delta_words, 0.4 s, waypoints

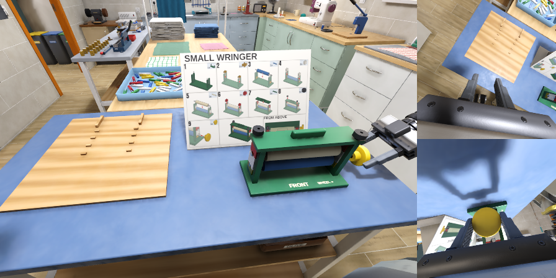R 421 360 359, -76 64 -8, 11 0 -99, 56. L -329 57 174, -16 91 39, 92 0 39, 35. Base. Head -23 40. Camera 1280, 0 64 77, 100 0 0

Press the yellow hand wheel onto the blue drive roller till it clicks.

R left 10 up 2 close 12 L right 0 B500500500 E501500
